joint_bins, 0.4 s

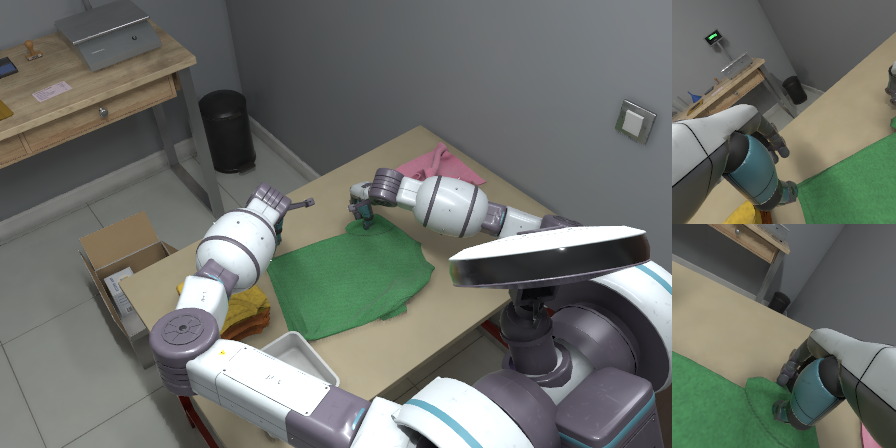R joints 72 40 -45 89 25 -75 54, 867 -311 22, 4 -1 -100, 94 -33 4, 23, tips 21 36 153, 30 80 154, 6 79 154. L joints 114 25 -96 81 58 -53 53, 905 -26 137, 5 -3 -100, -96 28 -6, 39, tips 22 -28 153, 30 -88 154, 6 -88 154. Torso joints 439. Base. Camera -140 536 1307, 57 -42 -70, -63 -77 -5

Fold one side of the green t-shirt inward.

127 129 128 131 128 127 129 26 128 130 128 128 123 128 128 124 128 128 128 128 128 128 128 128 85 128 128 128 128 128 128 128 128 128 128 128 128 128
